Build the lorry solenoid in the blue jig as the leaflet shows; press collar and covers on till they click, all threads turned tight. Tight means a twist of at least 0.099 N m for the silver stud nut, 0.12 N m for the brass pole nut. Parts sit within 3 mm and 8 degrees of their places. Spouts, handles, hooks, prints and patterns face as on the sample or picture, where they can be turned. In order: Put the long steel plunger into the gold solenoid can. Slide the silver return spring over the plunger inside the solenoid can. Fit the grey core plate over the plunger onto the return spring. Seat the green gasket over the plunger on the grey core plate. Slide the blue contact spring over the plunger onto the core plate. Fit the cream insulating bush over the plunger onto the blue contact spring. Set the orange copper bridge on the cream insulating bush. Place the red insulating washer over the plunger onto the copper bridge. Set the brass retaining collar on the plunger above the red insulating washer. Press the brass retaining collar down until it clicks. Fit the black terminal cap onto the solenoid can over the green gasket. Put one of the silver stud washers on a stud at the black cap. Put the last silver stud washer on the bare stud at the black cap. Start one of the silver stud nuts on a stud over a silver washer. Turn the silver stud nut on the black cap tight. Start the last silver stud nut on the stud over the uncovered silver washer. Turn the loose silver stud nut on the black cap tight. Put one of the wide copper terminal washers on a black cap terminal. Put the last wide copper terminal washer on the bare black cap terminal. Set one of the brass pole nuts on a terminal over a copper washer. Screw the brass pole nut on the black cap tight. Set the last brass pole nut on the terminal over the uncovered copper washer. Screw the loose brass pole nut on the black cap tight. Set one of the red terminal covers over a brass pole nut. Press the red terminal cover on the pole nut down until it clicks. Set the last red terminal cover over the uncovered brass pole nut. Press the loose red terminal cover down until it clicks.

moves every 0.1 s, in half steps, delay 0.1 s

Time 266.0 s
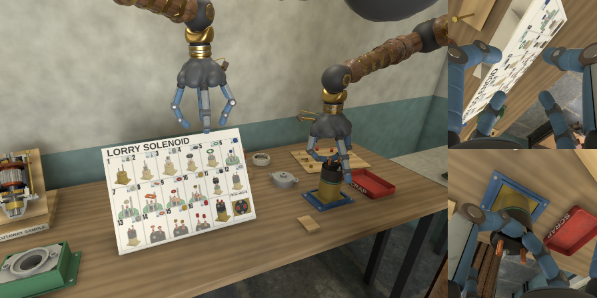C525 R587609441510599498599490492007t500488661i630500669m500514663r369500668e672515482 L484563424500600500599500516083t500551679i552500679m500449678r448500679e441471331

R502500499501498498500t500499500i507500496m500501500r494500496
R503502497500466508500t500498500i505500497m500502500
R503502497499442516500t500497500m500502500
R504500499498422522500t500496500m500503500r499500499
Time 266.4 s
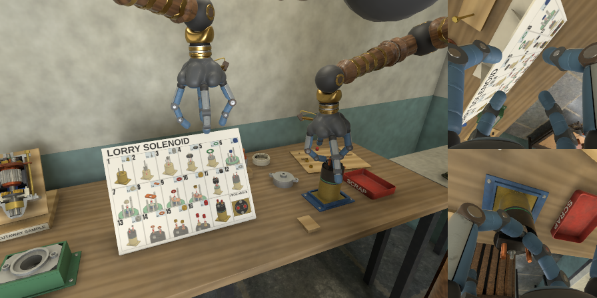C525 R587609441509600499600491499009t500486661i636500665m500515663r364500665e673512483 L484564424500600500599500516083t500551679i552500679m500449678r448500679e441471331

R504500501495412524500m500503500
R504500501491416522500t500499500
R504498499486422519500e546476499
R504498501487432515500i504500497r496500498
